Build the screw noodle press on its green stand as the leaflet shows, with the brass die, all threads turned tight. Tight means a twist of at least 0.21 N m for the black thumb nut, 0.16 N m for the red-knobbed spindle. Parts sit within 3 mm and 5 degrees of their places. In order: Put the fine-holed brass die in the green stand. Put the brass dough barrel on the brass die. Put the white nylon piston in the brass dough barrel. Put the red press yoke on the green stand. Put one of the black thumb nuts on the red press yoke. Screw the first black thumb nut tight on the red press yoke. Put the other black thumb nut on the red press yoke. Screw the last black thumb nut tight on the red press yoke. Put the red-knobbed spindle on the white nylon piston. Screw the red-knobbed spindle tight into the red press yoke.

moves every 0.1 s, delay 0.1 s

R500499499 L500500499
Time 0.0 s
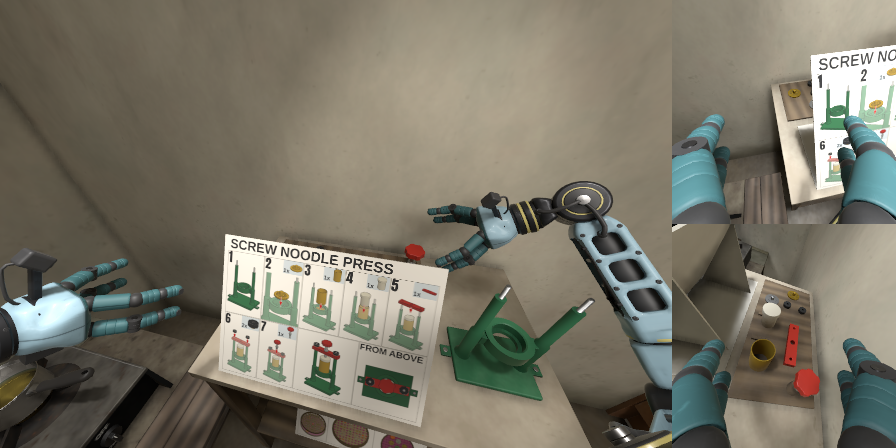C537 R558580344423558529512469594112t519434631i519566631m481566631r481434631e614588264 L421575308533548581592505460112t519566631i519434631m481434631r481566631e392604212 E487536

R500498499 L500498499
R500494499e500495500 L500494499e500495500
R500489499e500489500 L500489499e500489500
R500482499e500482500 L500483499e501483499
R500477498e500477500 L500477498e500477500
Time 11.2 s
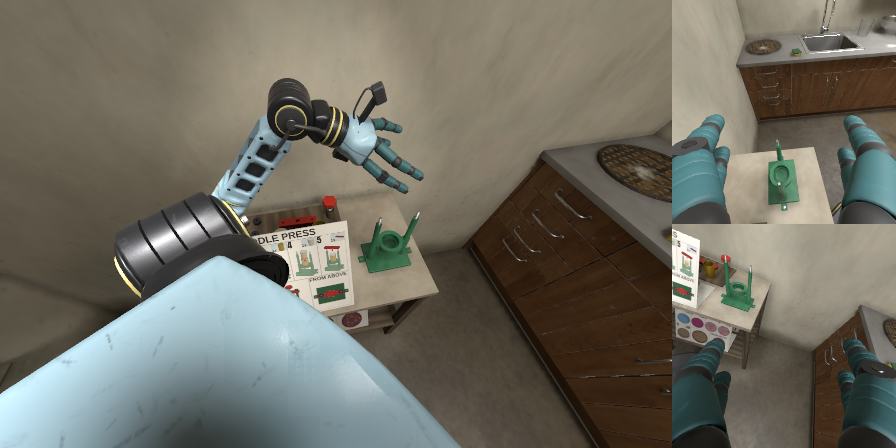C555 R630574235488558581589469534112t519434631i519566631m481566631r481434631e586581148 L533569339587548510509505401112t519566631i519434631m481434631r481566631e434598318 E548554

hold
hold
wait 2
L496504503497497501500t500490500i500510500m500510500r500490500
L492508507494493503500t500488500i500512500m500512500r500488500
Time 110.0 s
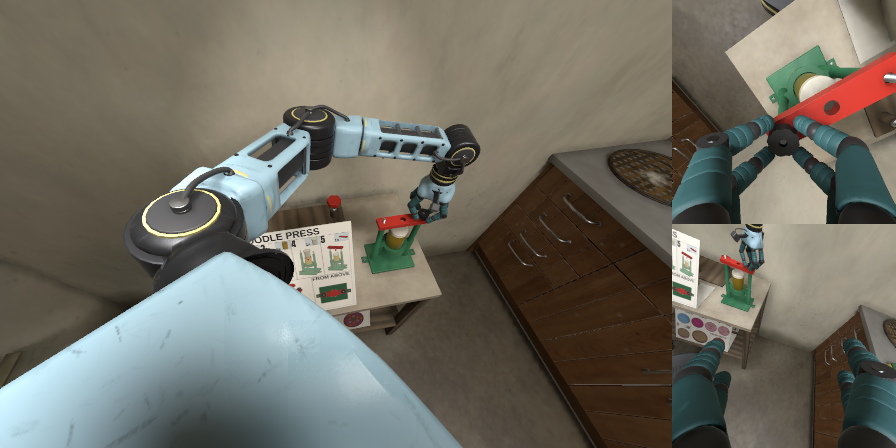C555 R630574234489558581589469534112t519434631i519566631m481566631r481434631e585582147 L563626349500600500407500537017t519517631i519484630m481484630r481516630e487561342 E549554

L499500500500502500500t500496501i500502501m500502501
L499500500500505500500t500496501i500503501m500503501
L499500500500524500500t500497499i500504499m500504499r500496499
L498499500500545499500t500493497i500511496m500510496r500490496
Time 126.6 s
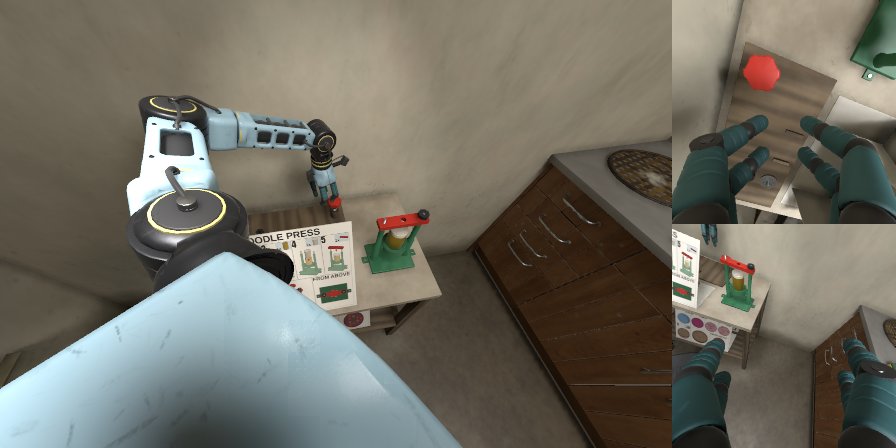C555 R630575234489558581589469534112t519434631i519566631m481566631r481434631e585582147 L485641378500600500557500418030t518523631i519477631m481477631r481523631e429554337 E549554

L446520494500475500500
L446521493500475500500
L446521492500475500500
L447521491500475500500
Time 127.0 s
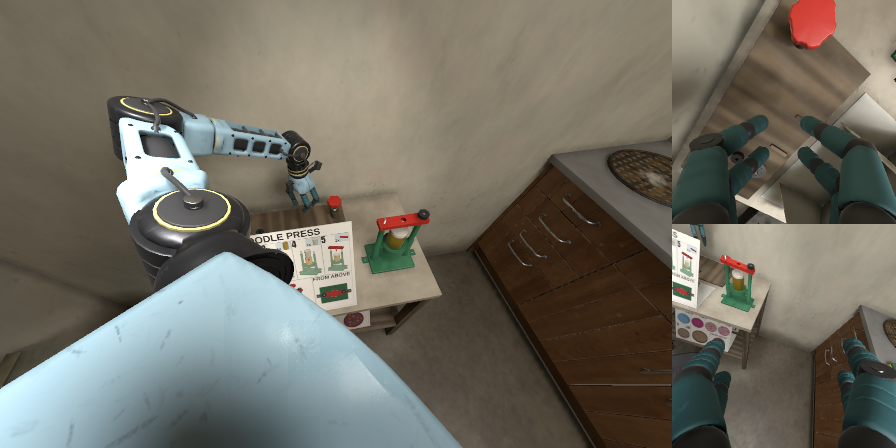C555 R630575234489558581589469534112t519434631i519566631m481566631r481434631e586582147 L468648376500600500578500437030t518523631i519477631m481477631r481523631e421552332 E549554

L447521491500475500500
L447521491500475500500
L446521491500475500500
L446521491500474500500e489497490
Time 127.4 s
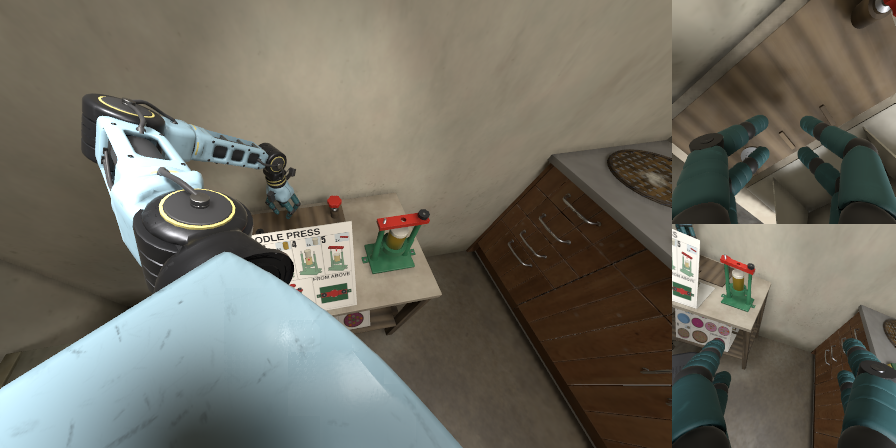C555 R630575234489558581589469534112t519434631i519566631m481566631r481434631e586582148 L451655374500600499592500461030t518523631i519477631m481477631r481523631e416550328 E549554

Re500501500 L447521492501474501500e491499490
L447522491500475501500
L450526492500477501500
L455532492500479500500
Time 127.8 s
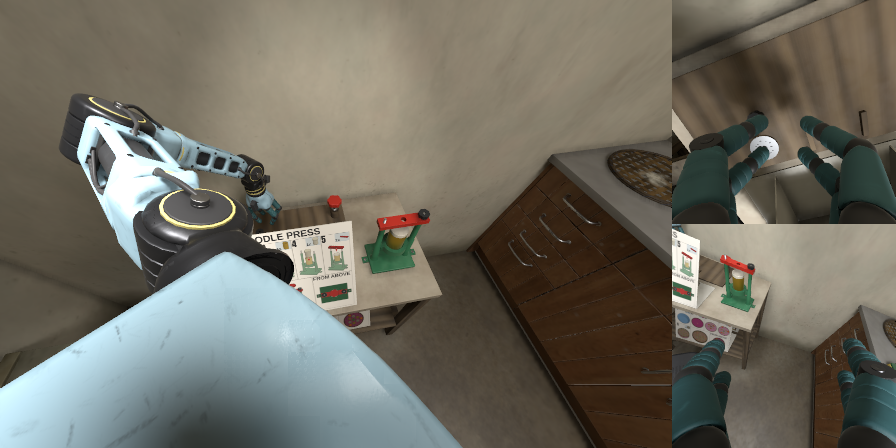C555 R630574234489558581589469534112t519434631i519566631m481566631r481434631e586582148 L434662372500600499599500489030t518523631i519477631m481477631r481523631e414550326 E549554

L468534495501485500500
L481531497501491500500
L491522499
hold
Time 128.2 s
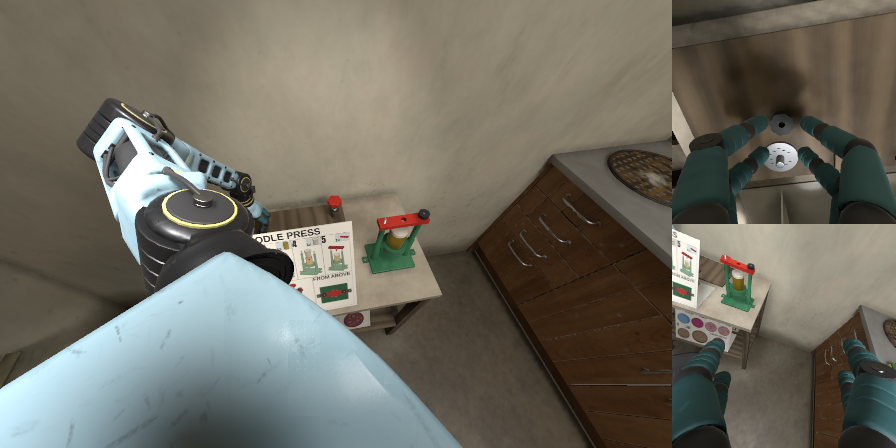C555 R631574234489558581589469534112t519434631i519566631m481566631r481434631e586582148 L426673370501600499600499503030t518523631i519477631m481477631r481523631e418554329 E549554

hold
hold
hold
hold
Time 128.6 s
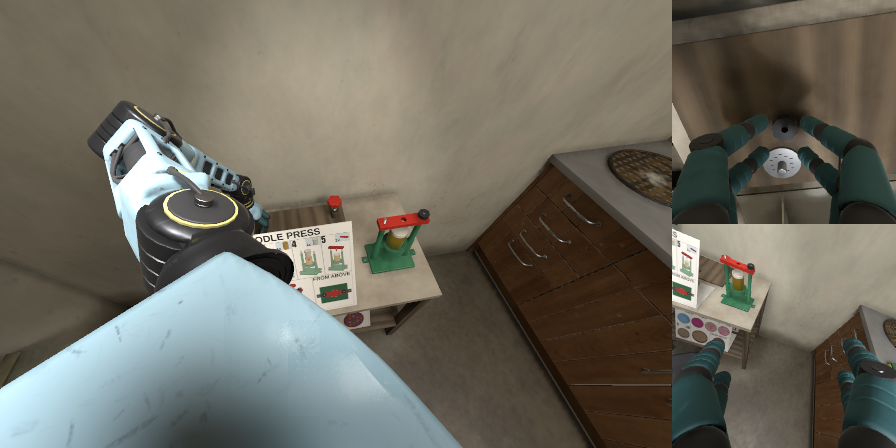C555 R631574234489558581589469534112t519434631i519566631m481566631r481434631e586582148 L426674371500600500600500503030t518523631i519477631m481477631r481523631e419554330 E549554

hold
hold
L501499498
hold
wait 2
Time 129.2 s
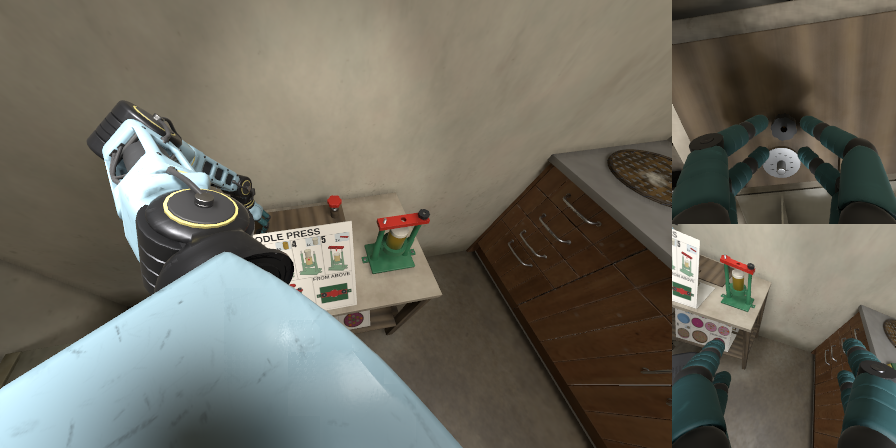C555 R630574234489558581589469534112t519434631i519566631m481566631r481434631e586582148 L426674370500600500600500503030t518523631i519477631m481477631r481523631e419554330 E549554

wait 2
L500507500
L499515499
L499520499
L499520499
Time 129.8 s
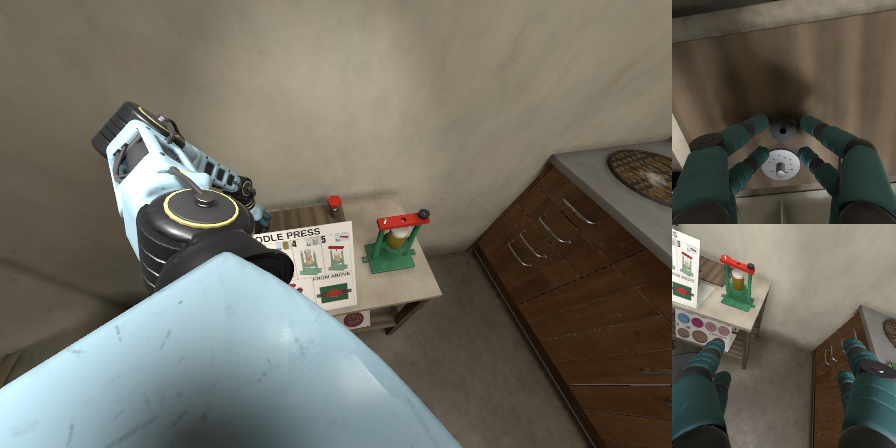C555 R631574234489558581589469534112t519434631i519566631m481566631r481434631e586582148 L426677370500600499600500503030t518523631i519477631m481477631r481523631e422557332 E549554

L500514499501500501500
L499508499
hold
hold
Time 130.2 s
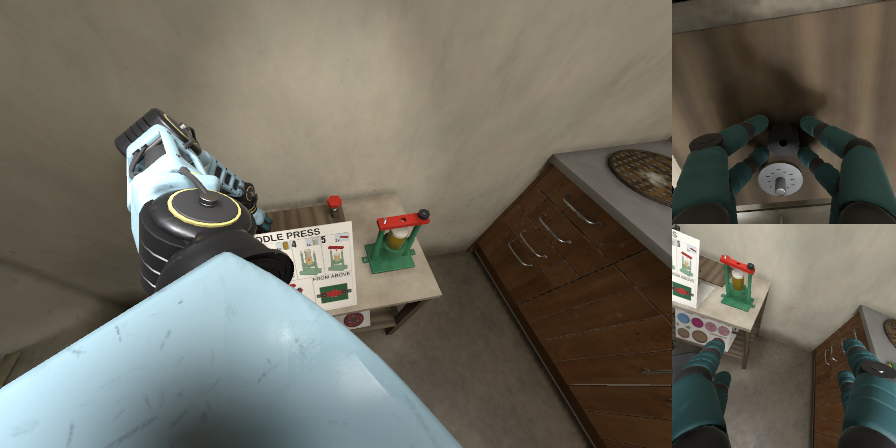C555 R630574234489558581589469534112t519434631i519566631m481566631r481434631e586582147 L426681370500600500600500503030t518523631i519477631m481477631r481523631e424559333 E549554

hold
hold
Lt500496500i500505500m500505500r500495500
hold
Lt500496500i500505500m500505500r500495500
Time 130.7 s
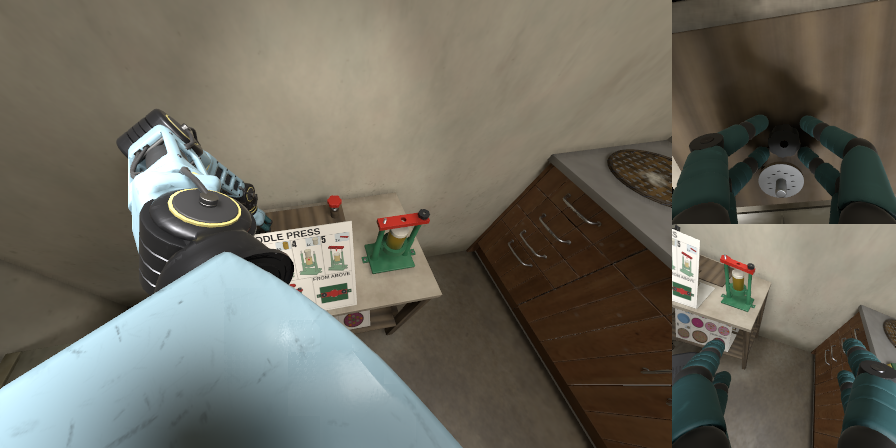C555 R631574234489558581589469534112t519434631i519566631m481566631r481434631e586582148 L426681370499600500600501503026t518521631i519479631m481479631r481521631e424559334 E549554

Lt500496500i500505500m500505500r500495500
Lt500496500i500505500m500505500r500495500
Lt500496500i500505500m500505500r500495500
Lt500496500i500505500m500505500r500495500
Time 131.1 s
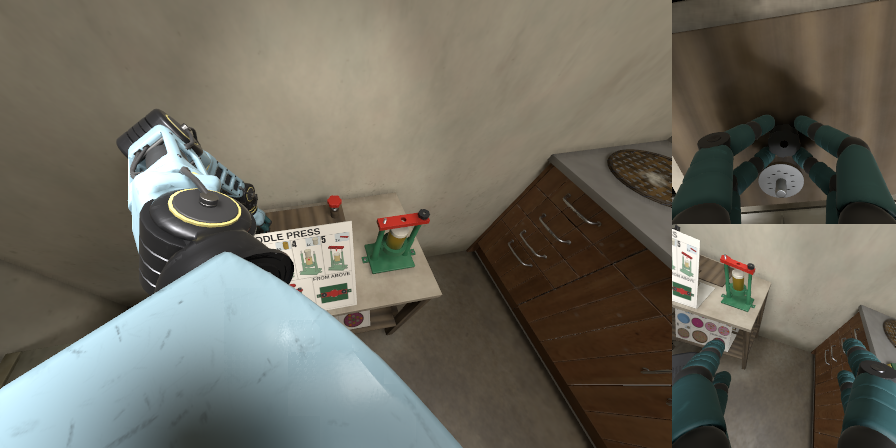C555 R630574234489558581589469534112t519434631i519566631m481566631r481434631e586582148 L426681370500600500600500503015t518516631i519485631m481485631r481515631e424559334 E549554

Lt500496500i500505500m500505500r500495500
Lt500496500i500505500m500505500r500501500
Lt500496500i500506500m500505500r500501500
Lt500495500i500507499m500506499
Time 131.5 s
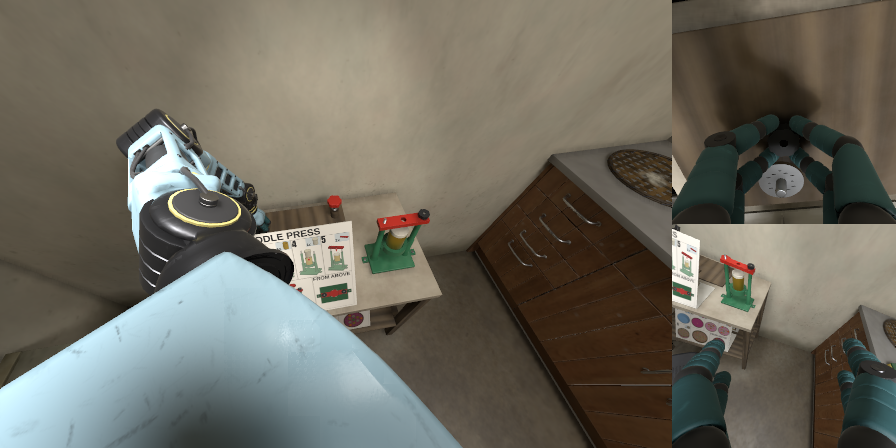C555 R630574234489558581589469534112t519434631i519566631m481566631r481434631e586582148 L426681370499600500600501503008t518512631i519488632m481489631r481514632e424559334 E549554

Lt500495500i500507499m500506499
L500500499t500494499m500506499
Lt500497499i500504499m500503499r500496499
Lt500494497i500509496m500508496r500491497
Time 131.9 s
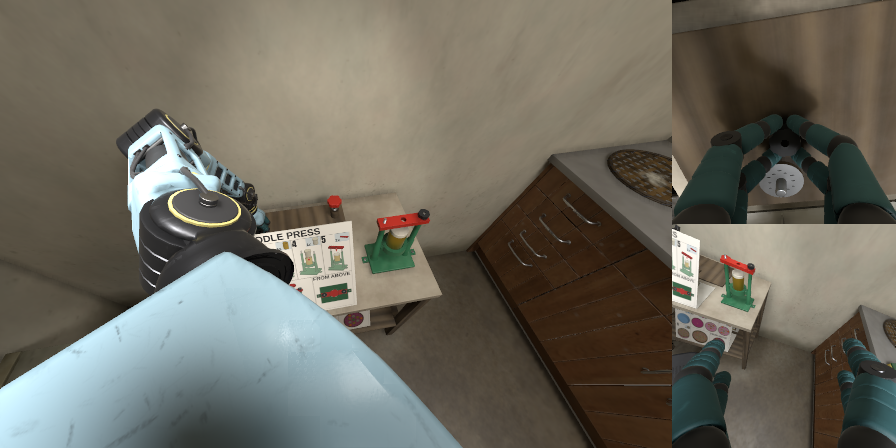C555 R631575234489558581589469534112t519434631i519566631m481566631r481434631e586582148 L426681370499600500600501503002t519510632i519491632m481491632r481515632e424559334 E549554

Lt500492497i500512495m500510495r500489496
hold
hold
L500489499
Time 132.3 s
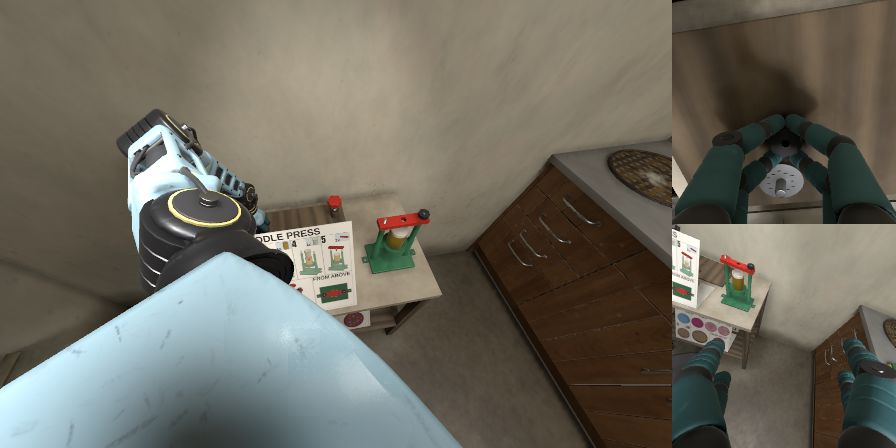C555 R631574234489558581589469534112t519434631i519566631m481566631r481434631e586582148 L426681370499600500600501503000t519508631i519493632m481493631r481511631e424559334 E549554

L500479499
L499471499
L499472499
L500479499
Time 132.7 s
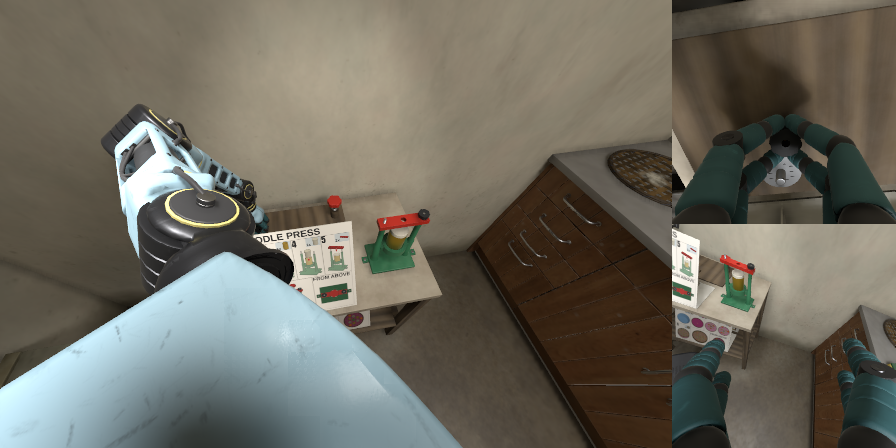C555 R630574234489558581589469534112t519434631i519566631m481566631r481434631e586582147 L426675370499600500600501503000t519508631i519493632m481493631r481511631e419554330 E549554

hold
hold
hold
hold
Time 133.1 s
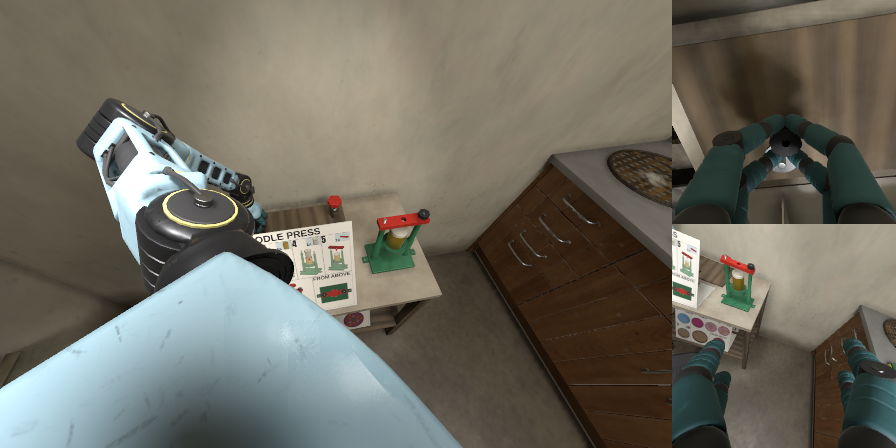C555 R631574234489558581589469534112t519434631i519566631m481566631r481434631e586582148 L426671370499600500600501503000t519508631i519493632m481493631r481511631e417553329 E549554

hold
L506496499500496499500
L513492500500491499500
L523486501500485499500
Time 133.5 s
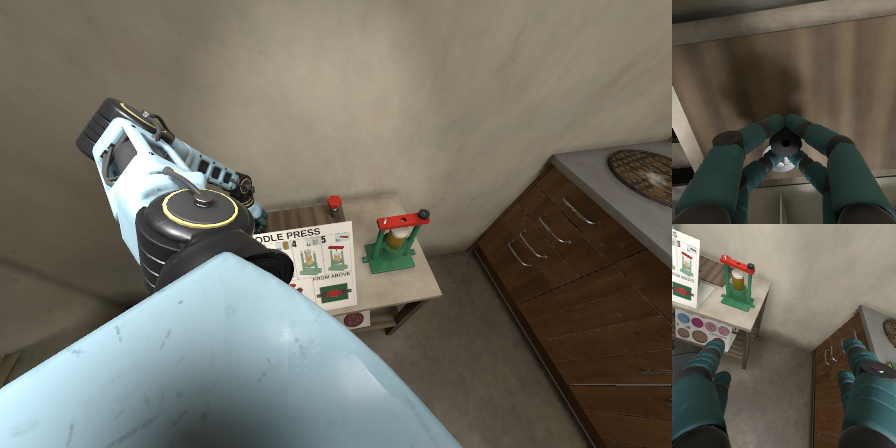C555 R631574234489558581589469534112t519434631i519566631m481566631r481434631e586582148 L428670370500600500600500507000t519508631i519493632m481493631r481511631e417552328 E549554

L530482501500480500500
L536479501500477500500
L539478501500476500500
L539477501500476500500
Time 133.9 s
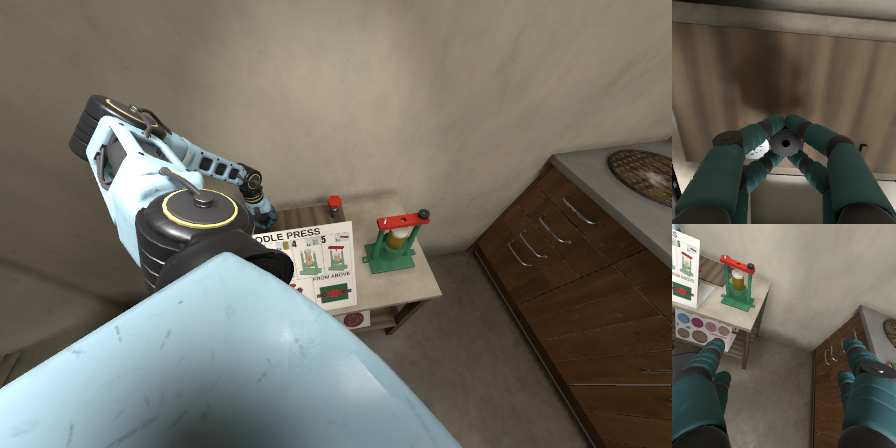C555 R631575234489558581589469534112t519434631i519566631m481566631r481434631e586582148 L438664371500600500595500530000t519508631i519493632m481493631r481511631e416551327 E549554

L539477502500475500500
L539477502500475500500
L539477502500475500500
L539477501500475499500
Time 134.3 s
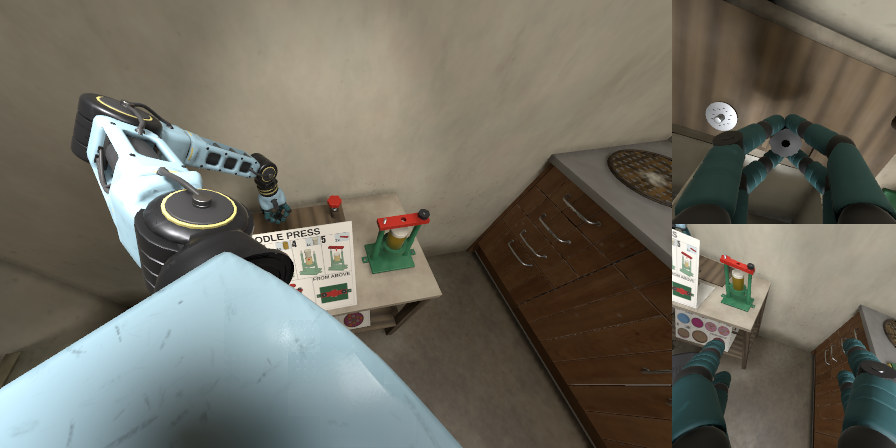C555 R630574234489558581589469534112t519434631i519566631m481566631r481434631e586582148 L451657372500600500583500555000t519508631i519493632m481493631r481511631e416550328 E549554

L539477501500475499500
L539478501500475499500
L539478501500475500500
L540478501500475500500
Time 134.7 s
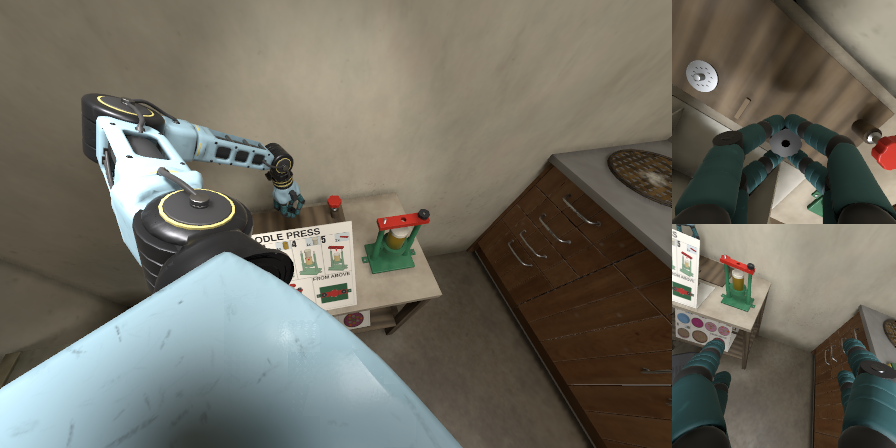C555 R630574234489558581589469534112t519434631i519566631m481566631r481434631e586582148 L464650372500600500564500576000t519508631i519493632m481493631r481511631e418551329 E549554

L539477502500475500500
L539477501500475500500
L539477501500475500500
L539477500500475499500
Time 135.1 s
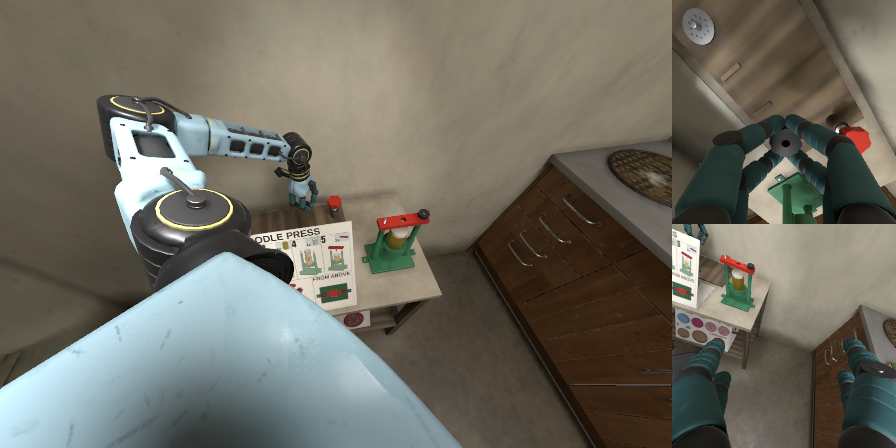C555 R630574234489558581589469534112t519434631i519566631m481566631r481434631e586582148 L477642373500600501540500592000t519508631i519493632m481493631r481511631e422552333 E549554

L539478499500475499500
L539478497500475500500
L540478495500475500500
L540478493500475500500
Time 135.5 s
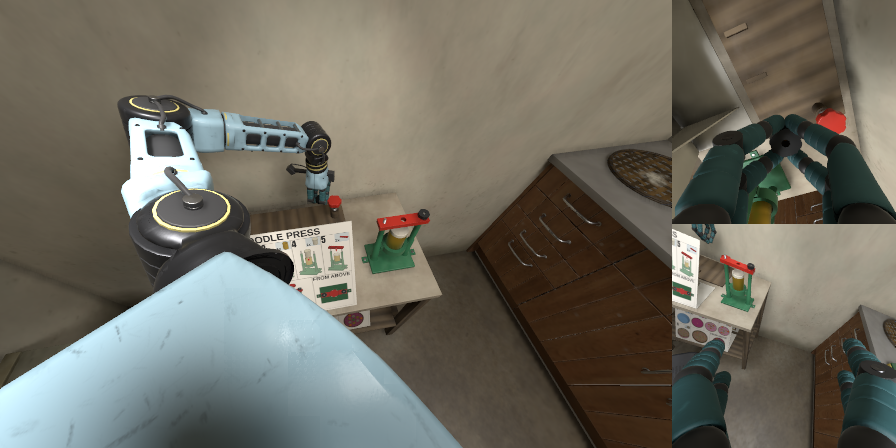C555 R630574234489558581589469534112t519434631i519566631m481566631r481434631e586582148 L490635372500600501513499599000t519508631i519493632m481493631r481511631e428554336 E549554

L540478492500475499500
L540479490500475499500
L540479489500475500500
L540479488499476500500
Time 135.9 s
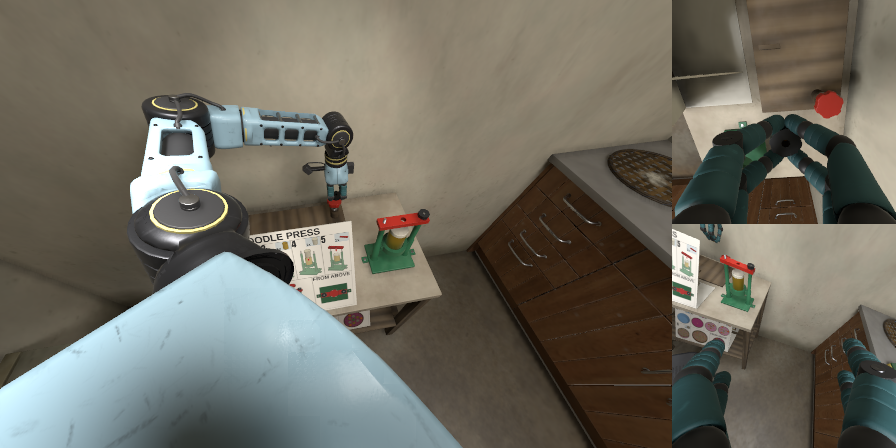C555 R630574234489558581589469534112t519434631i519566631m481566631r481434631e585582148 L503628370500600501484499599000t519508631i519493632m481493631r481511631e435555340 E549554

L540479487499476500500e529500512
L540478487500475499500
L540479487500475500500
L538480484500475500500
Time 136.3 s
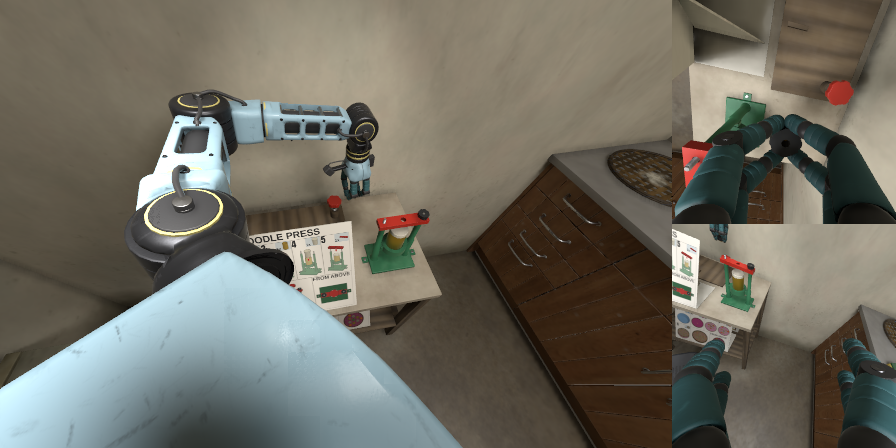C555 R630575234489558581589469534112t519434631i519566631m481566631r481434631e585582147 L517622366500600500457500590000t519508631i519493632m481493631r481511631e444555344 E549554

L537482480500475500500
L533486472500475499500
L529490464500475499500
L525495457500476499500
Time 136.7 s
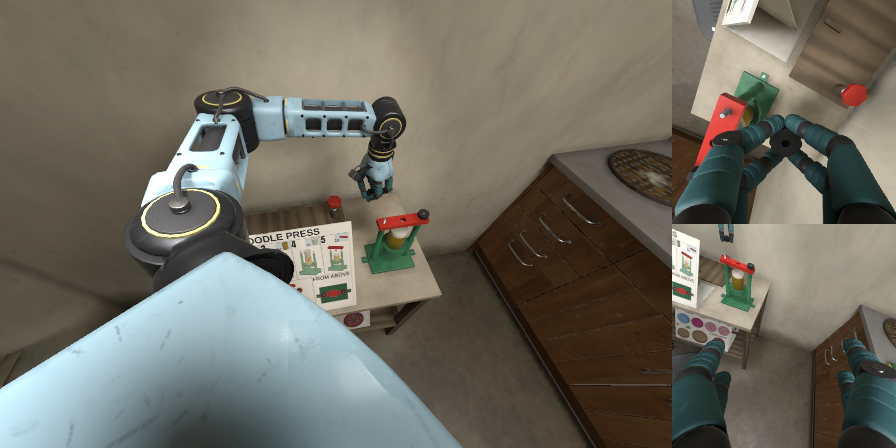C555 R630575234489558581589469534112t519434631i519566631m481566631r481434631e585582147 L528617357500600500434499575000t519508631i519493632m481493631r481511631e453556346 E549554

L521499455500477500500
L516507462500482500500
L510514474499488500500
L505513486
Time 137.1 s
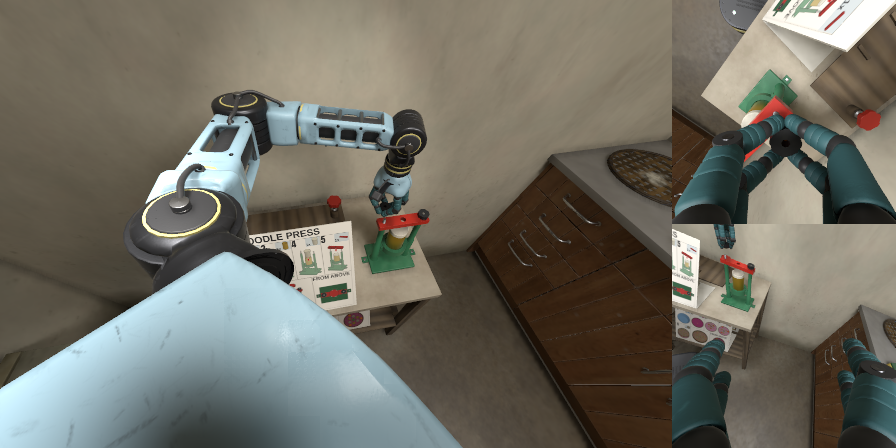C555 R630575234489558581589469534112t519434631i519566631m481566631r481434631e585582148 L534618345499600501419499559000t519508631i519493632m481493631r481511631e458558347 E549554

L501508494
L499503498500499499500
hold
hold
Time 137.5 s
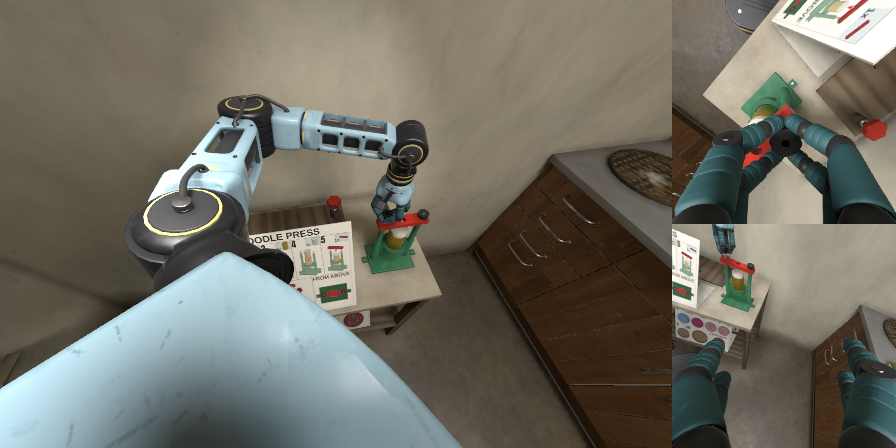C555 R630575234489558581589469534112t519434631i519566631m481566631r481434631e585582147 L535620343500600500418500557000t519508631i519493632m481493631r481511631e459558346 E549554

hold
L499502500
L498505500
L498508500
L498509500
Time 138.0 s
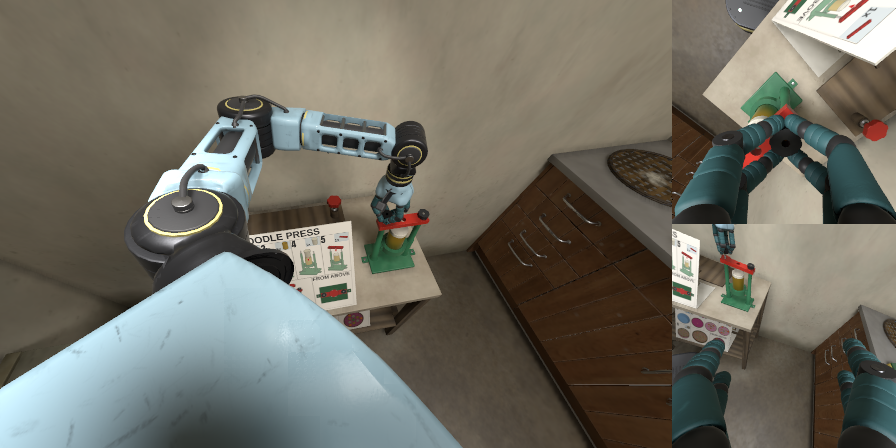C555 R630575234489558581589469534112t519434631i519566631m481566631r481434631e585582148 L535621344500600500418500557000t519508631i519493632m481493631r481511631e459559346 E549554

L499510500
L499511500
hold
hold
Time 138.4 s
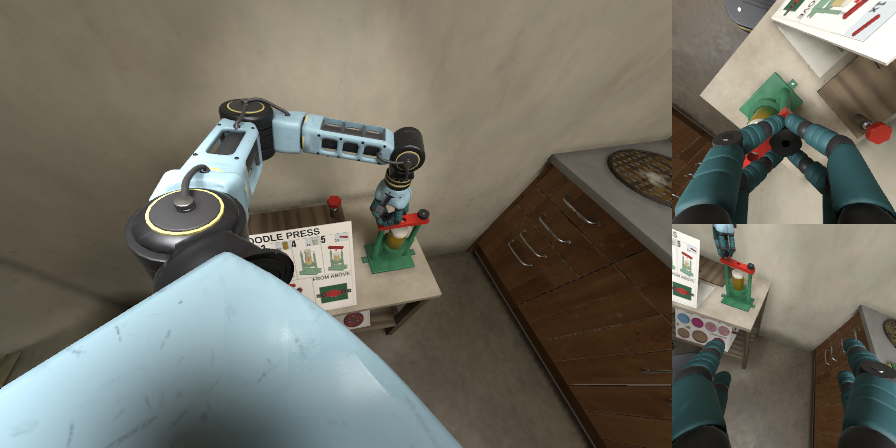C555 R630575234489558581589469534112t519434631i519566631m481566631r481434631e585582148 L535625344500600500418500557000t520508631i519493632m481493631r481511631e459560346 E549554

L499501500
hold
hold
L499501500500522500500e502495501
L499501500500544500500
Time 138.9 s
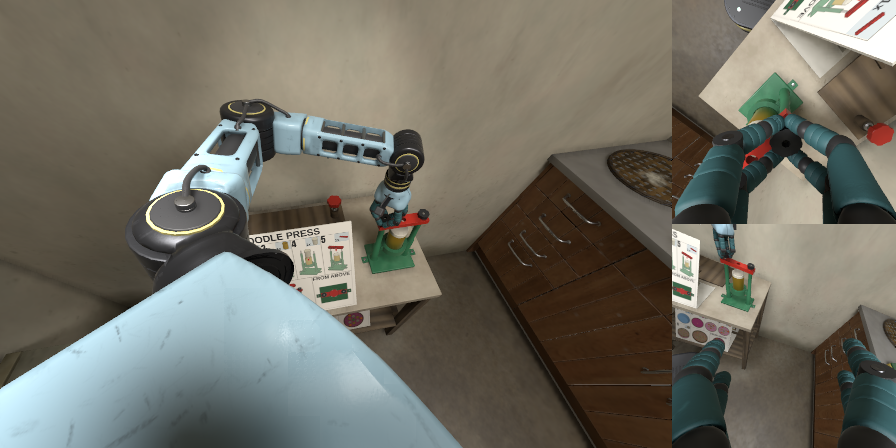C555 R630575234489558581589469534112t519434631i519566631m481566631r481434631e585582148 L535625344500600500420500560000t520508631i519493632m481494630r481511631e459560346 E549554

L499501500500562500500
L499501500500568500500
L499501500500570500500
L500501501500571500500
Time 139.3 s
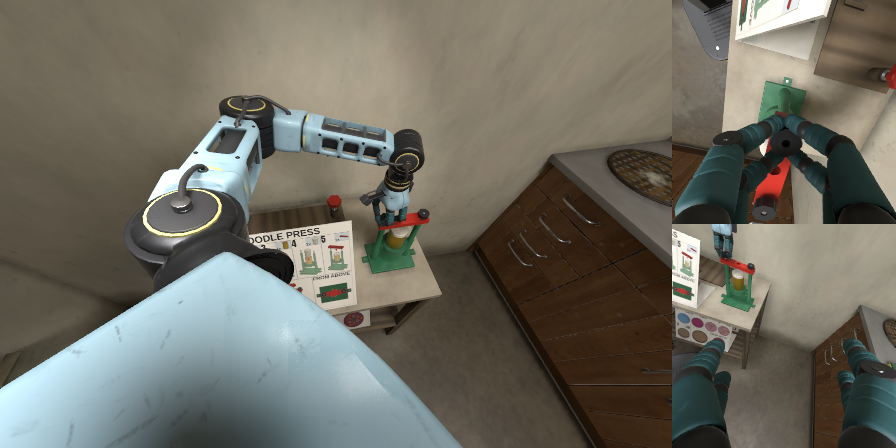C555 R630574234489558581589469534112t519434631i519566631m481566631r481434631e586582148 L535625344500600500479500598000t520507631i519493632m481494630r481511631e459558347 E549554

L500501501500571499500
L500501501500571499500
L501501500500571499500e501497500
L501501500500571500500
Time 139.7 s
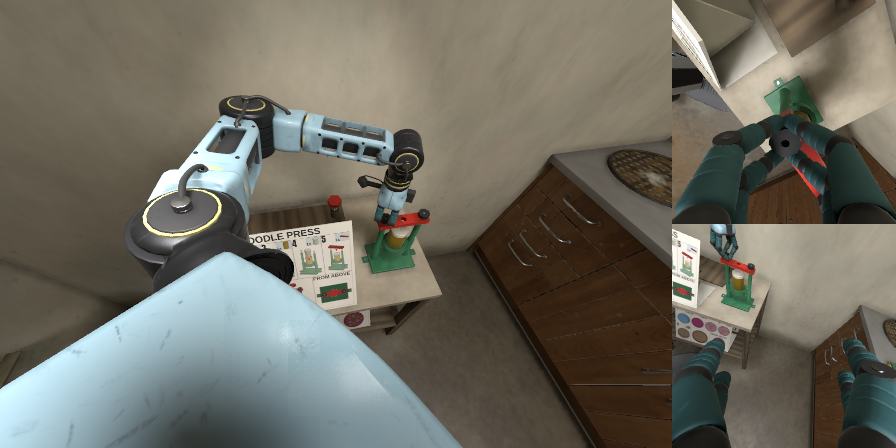C555 R630574234489558581589469534112t519434631i519566631m481566631r481434631e586582148 L535625344500600500555500583000t520507631i519493632m481494630r481510630e460558347 E549554

L501501500500571500500
L501501500500570499500
L501501500500570499500
L501501500500571499500
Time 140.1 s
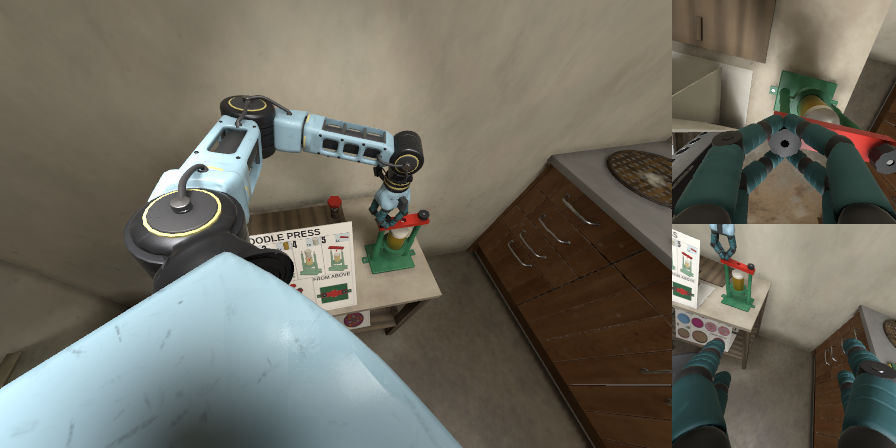C555 R630575234489558581589469534112t519434631i519566631m481566631r481434631e586582148 L535626344500600500598500520000t520506631i519492632m481493631r481510630e460558347 E549554

L501501499500571499500e501495501
L501501499500571499500
L501501499500571500500
L501501499500571500500
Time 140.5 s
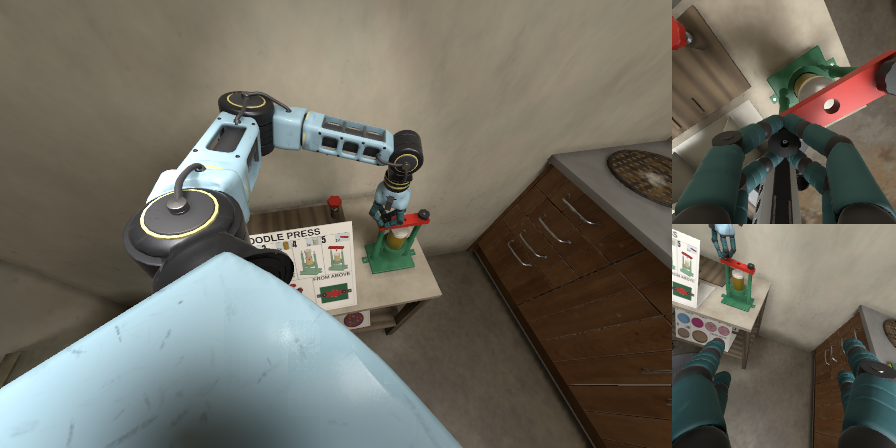C555 R630575234489558581589469534112t519434631i519566631m481566631r481434631e586582148 L535625344500600500583500444000t520506631i519492632m481493631r481510630e460556347 E549554

L501501499500571500500
L501501499499571500500
L501501499499571500500
L501501498500571500500
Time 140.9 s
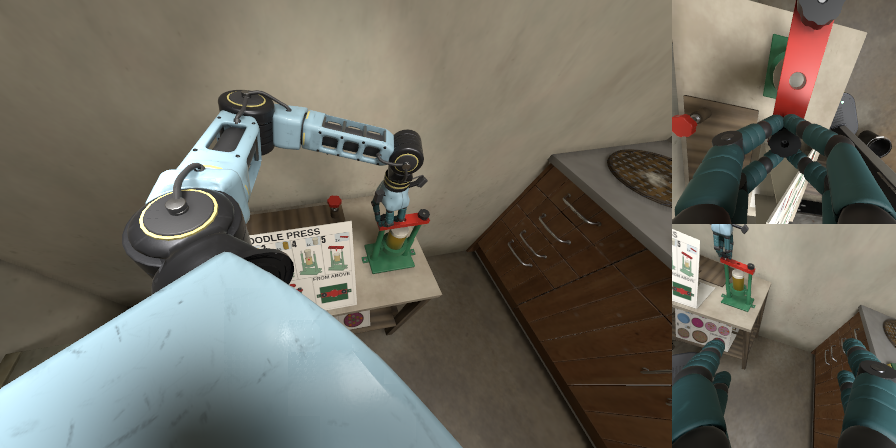C555 R630575234489558581589469534112t519434631i519566631m481566631r481434631e586582148 L535625344500600500518500402000t520506631i519492632m481493631r481510630e460556347 E549554

L501501498500571500500
L501501498500571500500e503497500
L501501498500571500500
L500501498500571500500
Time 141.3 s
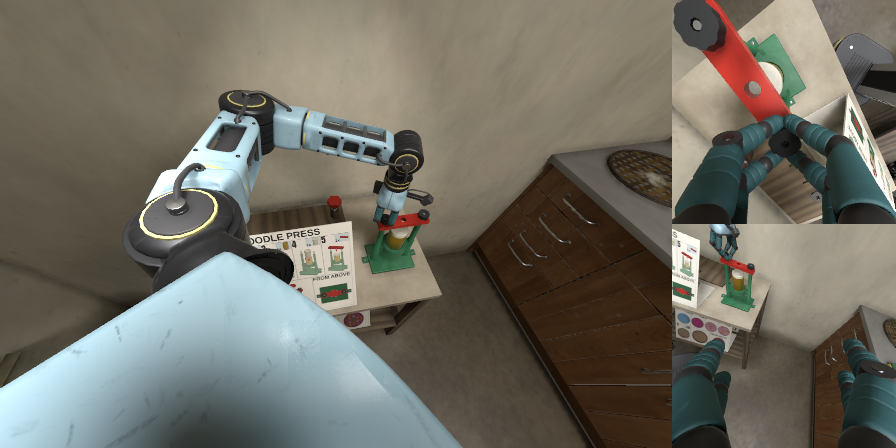C555 R630575234489558581589469534112t519434631i519566631m481566631r481434631e585583148 L535626344500600500442500418000t520506631i519493632m481493630r481510630e460557347 E549554

L500501498500571500500
L500501498500567500500
L500501498500549501500
hold
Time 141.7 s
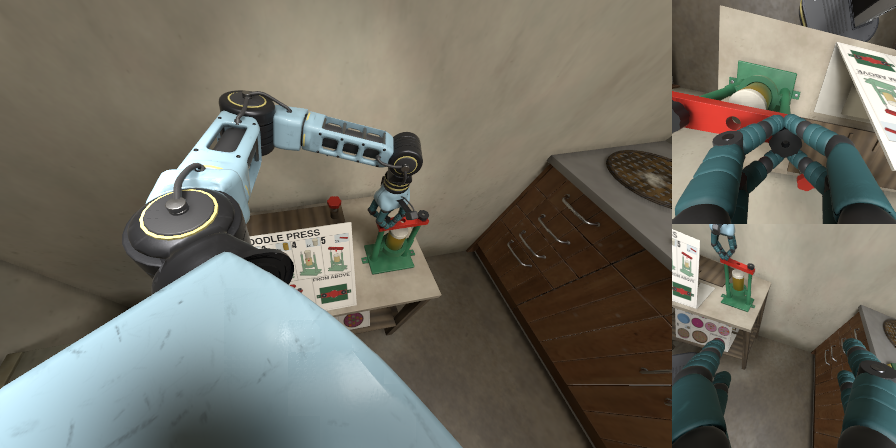C555 R630576234489558581589469534112t519434631i519566631m481566631r481434631e585583148 L535627344500600500403500478000t520507631i519493632m481494630r481510630e460557347 E549554

hold
hold
hold
hold
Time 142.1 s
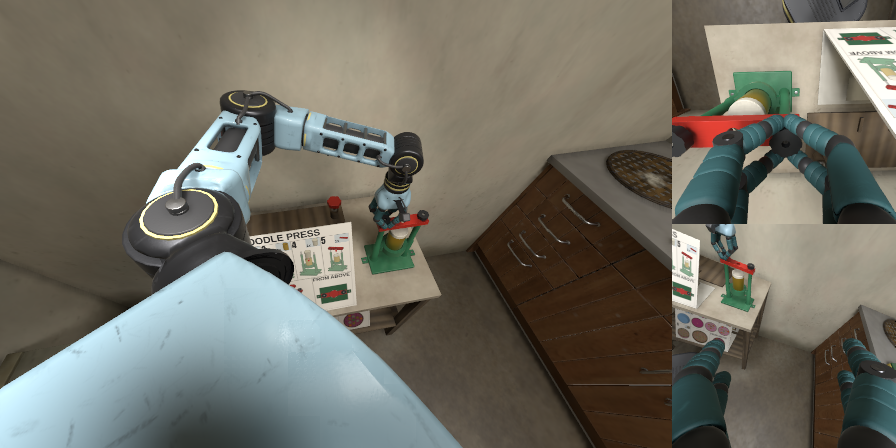C555 R630576234489558581589469534112t519434631i519566631m481566631r481434631e585583148 L535627344500600500401500487000t520507631i519493632m481494630r481510630e460557347 E549554

Lt499497498i500507496m500506498r500494498
Lt499505499i500498498m500497499r500502499
Lt499513500i500487499m500487500r500510500
Lt499515501i500484500m500484501r500512501
Lt499514501i500484501m500483501r500512501
